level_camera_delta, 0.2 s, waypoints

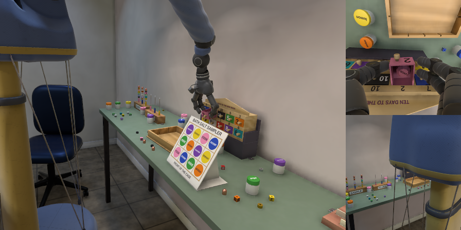R 176 282 1129, 19 97 18, -50 -6 87, 59, tips 0 -41 169, 15 39 168, -15 42 170. Base. Camera 442, 1 26 97, 100 -4 0

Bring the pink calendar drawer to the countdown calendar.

R468499482498500499501t500500500i500499500m500500499 B500500500
